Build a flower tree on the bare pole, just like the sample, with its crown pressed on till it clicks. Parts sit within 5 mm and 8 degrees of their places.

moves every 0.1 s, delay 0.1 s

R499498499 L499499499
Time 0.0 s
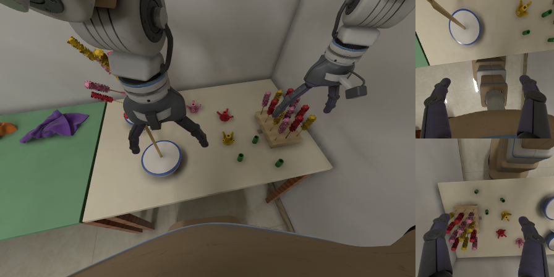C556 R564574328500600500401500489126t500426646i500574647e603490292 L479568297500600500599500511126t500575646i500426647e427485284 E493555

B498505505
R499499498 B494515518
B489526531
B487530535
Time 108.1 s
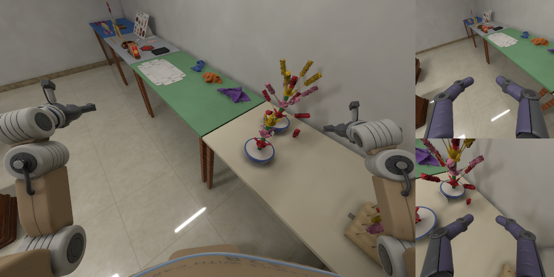C549 R625599358541557571591466475041t500471646i500528647e603596255 L391577361474544586597510524041t500529646i500472647e417597262 E494549

B542506476
B546506474
B546506474
B547506473
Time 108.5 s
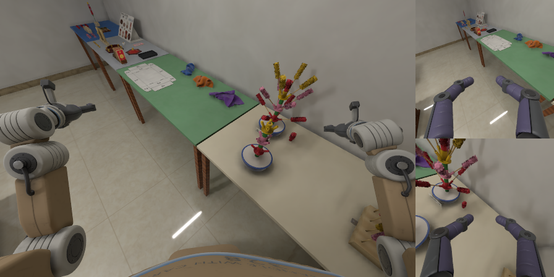C549 R625599357541557571591466475041t500471646i500528647e603596255 L392578360474544586597510524041t500529646i500472647e418597261 E494549

B546506473
B546506473
B542506476
B539506478
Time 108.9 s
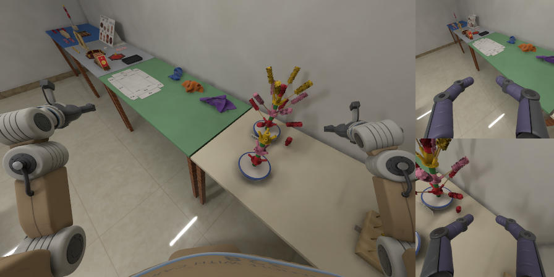C549 R625599357541557571591466475041t500471646i500528647e603596254 L392578360474544586597510524041t500529646i500472647e418597260 E494549

B535505480
B529504483
B523503487
B517502490
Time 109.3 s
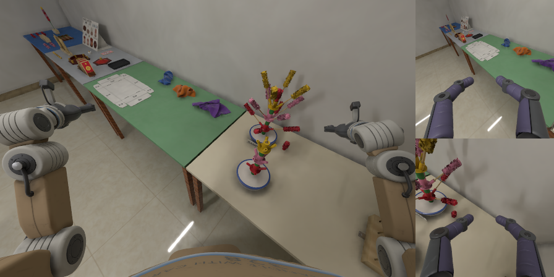C549 R625599356541557571591466475041t500471646i500528647e603596253 L392577359474544586597510524041t500529646i500472647e418597260 E494549

B511501494
hold
hold
hold
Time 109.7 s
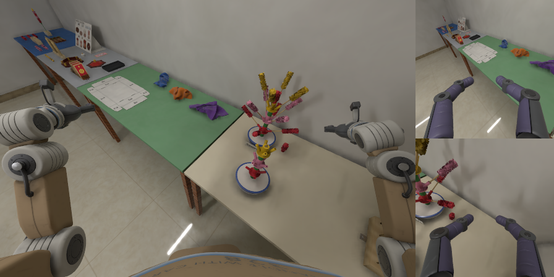C549 R625599356541557571591466475041t500471646i500528647e602597253 L392577359474544586597510524041t500529646i500472647e418597260 E494549

hold
hold
hold
hold
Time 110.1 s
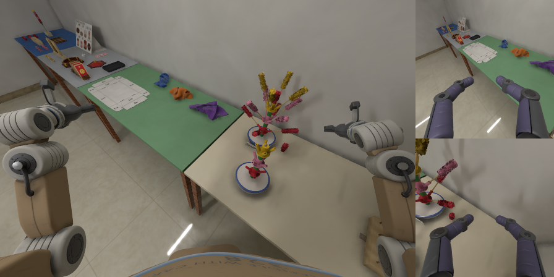C549 R625599357541557571591466475041t500471646i500528647e602596255 L392577360474544586597510524041t500529646i500472647e417597261 E494549

hold
R499499498 L499500498
R500503499e496506502 L499504499e503504502
R500509499e490516503 L499510499e505510504
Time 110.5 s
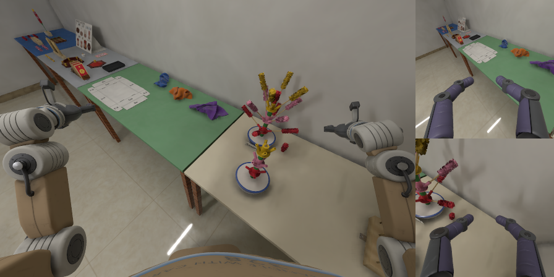C549 R625600357541557571591466475041t500471646i500528647e603596254 L391578360474544586597510524041t500529646i500472647e418597261 E494549

R499516499e489523504 L500516499e506517504
R499521499e492525502 L499522499e507521503
R500524499e495524500 L499525499e508522501
R500524498e495523500 L499525498e507522501
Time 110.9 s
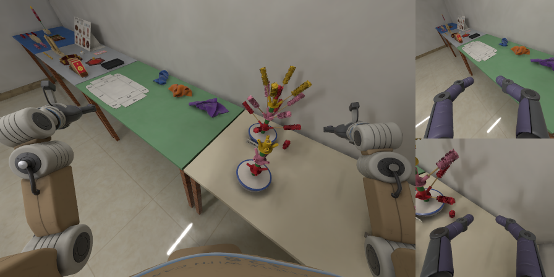C549 R625600357541557571591466476041t500471646i500528647e598597255 L392578360474544586597510524041t500529646i500472647e421596261 E494549

R500521498e496523502 L499522498e504521502
R500518499e496522504 L499519499e502520503
R499519499e496523504 L499519499e502520503
R499521499e495523503 L499521499e503521503
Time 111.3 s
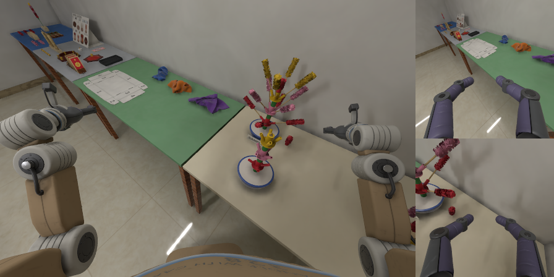C549 R625601357541557571591466475041t500471646i500528647e595599255 L392579360474544586597510524041t500529646i500472647e423596261 E494549

R500519499e496522503 L500520499e502520503
R500519498e495522504 L500519498e502520503
R500518498e495522504 L500519498e503520504
R500519499e494522505 L499520499e504520504
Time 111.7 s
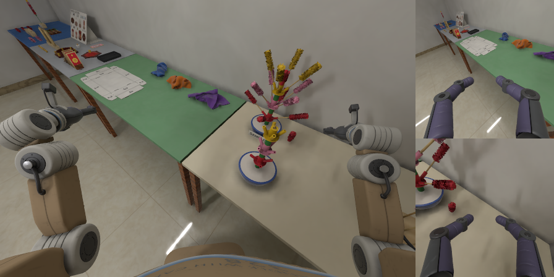C549 R625601356541557571591466475041t500471646i500528647e592600255 L392579359474544586597510524041t500529646i500472647e425596262 E494549

R500517499e494522506 L499517499e501519505
R499512499e496520508 L499512499e495517506
R500504499e497511507 Le496509505
Re498503504
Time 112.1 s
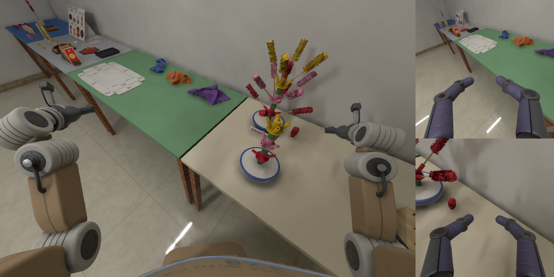C549 R625599355541557571591466476041t500471646i500528647e589600257 L392577359474544586597510524041t500529646i500472647e425596263 E494549

hold
hold
hold
R494508505503502501500t500499500i500501500
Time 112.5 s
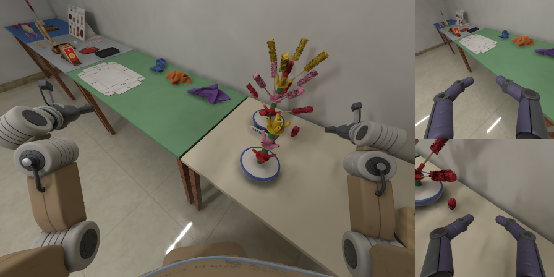C549 R625599356541557571591466475041t500471646i500528647e589601258 L392577359474544586597510524041t500529646i500472647e425596263 E494549

R488518511507504503500
R484527517510504505500
R481530521511503507500
R479534525511501508500
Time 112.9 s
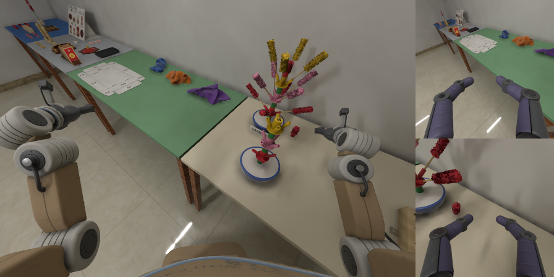C549 R620608362541552575591474468042t500470646i500529647e587602256 L392577359474544586597510524041t500529646i500472647e425596263 E494549

R479535527511498509500
R481532526511495510500
R483529524510494510500
R486524521508493508500
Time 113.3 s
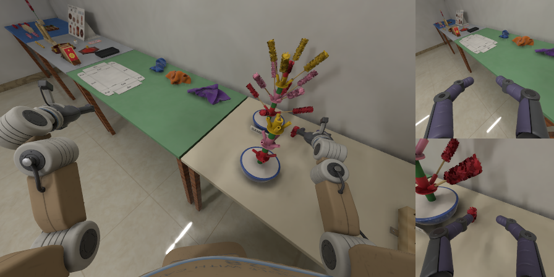C549 R612622373533544583594491468043t500470646i500529647e577604258 L392577359474544586597510524041t500529646i500472647e425596263 E494549

R490516516505493506500
R495508508503496504500
R498502502
hold
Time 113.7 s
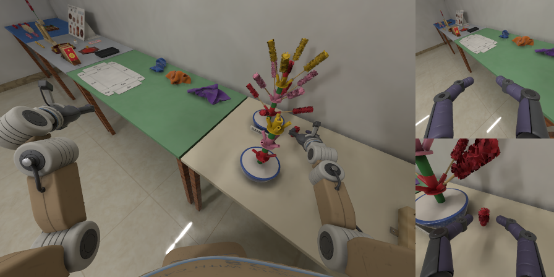C549 R609629379524541588597500474043t500470646i500529647e577603261 L392577358474544586597510524041t500529646i500472647e425596263 E494549

R500498499500499500500
hold
hold
hold
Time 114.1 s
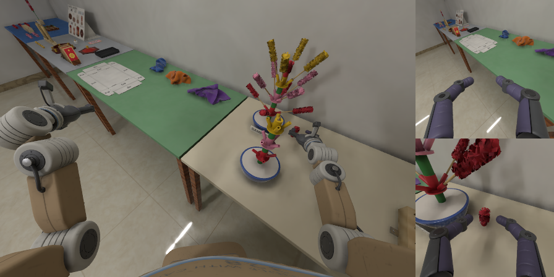C549 R609629379523541588597500475043t500470646i500529647e577603261 L392577358474544586597510524041t500529646i500472647e425596263 E494549

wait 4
R501507506t500503499i500496499
R503515514t500506499i500491498
R505519518t500502500i500497500
R505520518t500505499i500494499 L500499499
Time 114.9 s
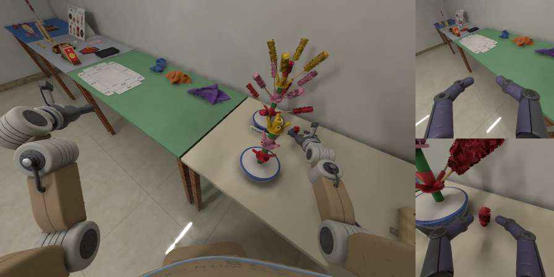C549 R610632382523541588597500475037t500473645i500526646e578601265 L392577359474544586597510524041t500529646i500472647e425596263 E494549

R505518516t500504501i500497501
R504514512
R502507506t500503501i500497501
Rt500505500i500496500
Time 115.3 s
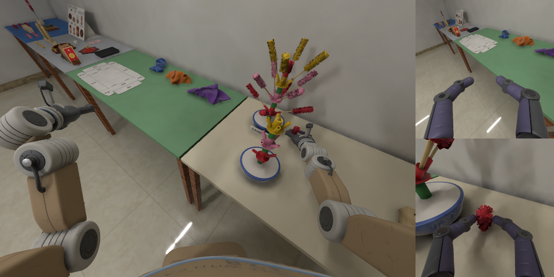C549 R612641389523541588597500475027t500477646i500521646e580596274 L392577358474544586597510524041t500529646i500472647e425596263 E494549

R499498499t500506500i500495500
Rt500503499i500496499
Rt500505498i500491497
R500497499t500508496i500486494
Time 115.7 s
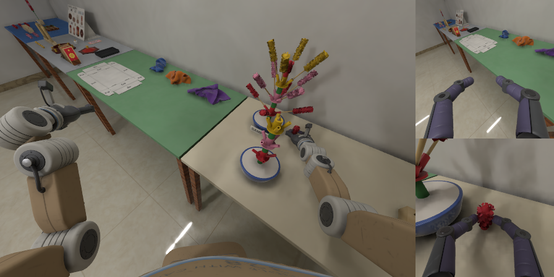C549 R612641390523541588597500475024t500480647i500521647e580596276 L392577358474544586597510524041t500529646i500472647e425597263 E494549

R499488499
R499477497t500510497i500486496
R496467490500496500500i500487496
R492461482501491500500e511510474
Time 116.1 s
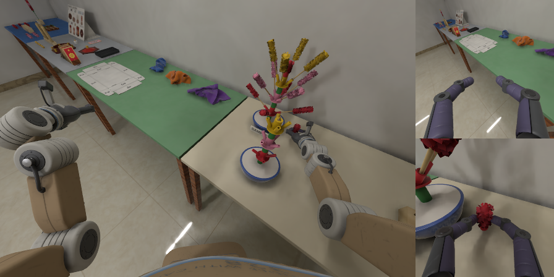C549 R612637390523541588597500475022t500480646i500519646e580597274 L392577358474544586597510524041t500529646i500472647e425596263 E494549

R488458473501485500500
R484459466500482500500
R483460462500480500500
R483461462501479500500
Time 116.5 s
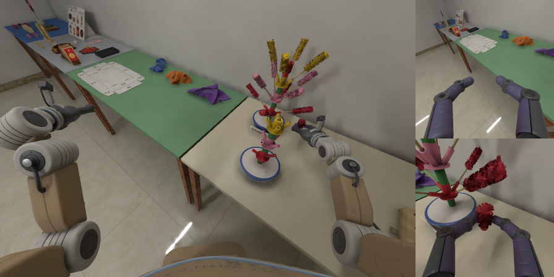C549 R606621380507541591600500493022t500480646i500519646e586601261 L392577358474544586597510524041t500529646i500472647e425597263 E494549

R483461462500478500500
R482462462500478501500
R482463462500479501500
R482461461500479501500e545477490
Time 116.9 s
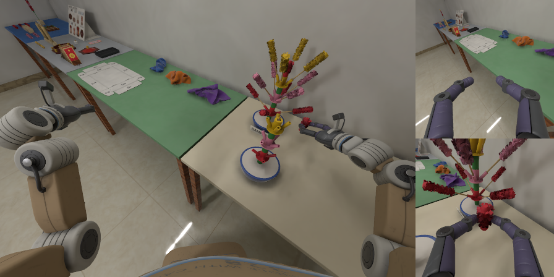C549 R599605364481540590598499521022t500480646i500519646e597599254 L392577359474544586597510524041t500529646i500472647e425596263 E494549

R482461462499478500500e554468486
R482463464499478501500e553461485
R481463465499479501500e547458485
R479462466500478501500e540457490
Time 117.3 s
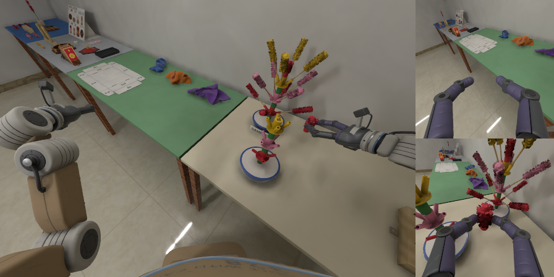C549 R591590349456540580588499548022t500480646i500519646e617587247 L392577359474544586597510524041t500529646i500472647e425596263 E494549

R477464471500478501500e532459497
R476464476500478501500e525463506
R474467482500479501500
R473470489500479501500
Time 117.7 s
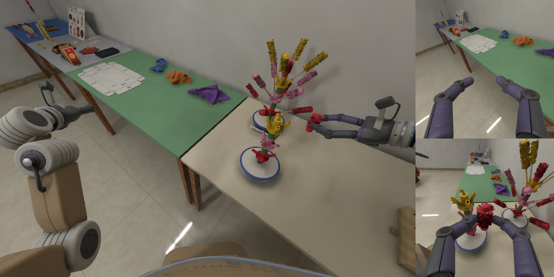C549 R581575337434541563569499572022t500480646i500519646e631571245 L392577359474544586597510524041t500529646i500472647e425596263 E494549

R470473500500479501500
R467477508500480501500e506463539
R469482514500483501500e498471543
R473486517500486500500
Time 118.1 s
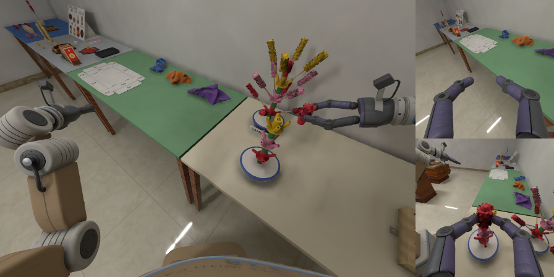C549 R568565336418541541545500589022t500480646i500519646e635557257 L392577359474544586597510524041t500529646i500472647e424596263 E494549

R477491517500488500500
R480498513501490500500e484495535
R486502507501493500500e489497521
R493501502
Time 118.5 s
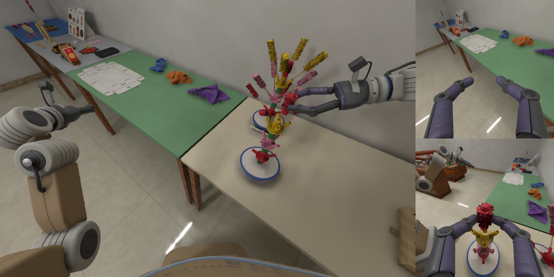C549 R558562342412541525528500596022t500480646i500519646e630552274 L392577358474544586597510524041t500529646i500472647e425596263 E494549

hold
hold
hold
R502498498t500511495i500484494
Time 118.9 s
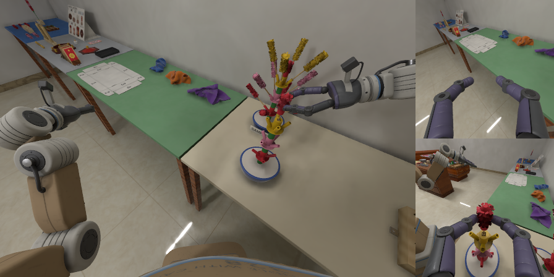C549 R556563343411540523525500597022t500480646i500519646e629551276 L392577358474544586597510524041t500529646i500472647e425597263 E494549

R504499497500500501500t500518493i500475490
R503503497t500520491i500472487
R501507498
R499509498
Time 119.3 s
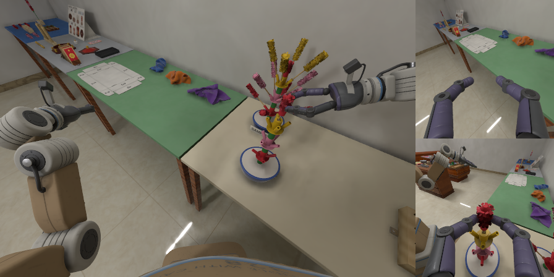C549 R558564343411540523525500597021t500481646i500518646e630552275 L392577358474544586597510524041t500529646i500472647e425596263 E494549

R499508499
R499507499
R499507498
R499506498
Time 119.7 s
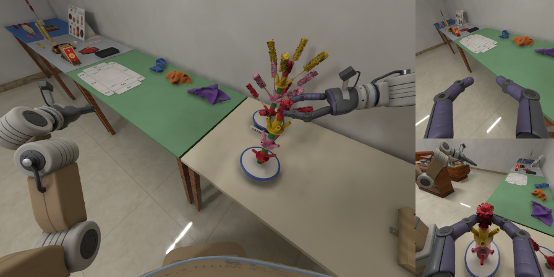C549 R558568343411540523525500597021t500481646i500518646e630553274 L392577358474544586597510524041t500529646i500472647e425596263 E494549

R499504498
R499505499
R499507499
R499509499
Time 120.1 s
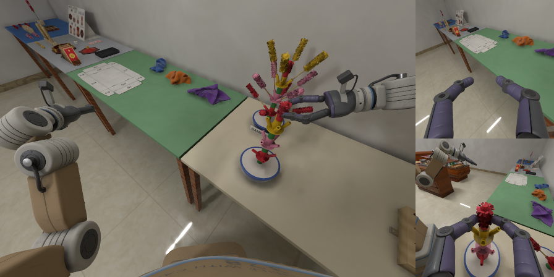C549 R558569343411539523525499597020t500481646i500518646e630554274 L392577359474544586597510524041t500529646i500472647e425597263 E494549

R499510499
hold
R499508499
hold
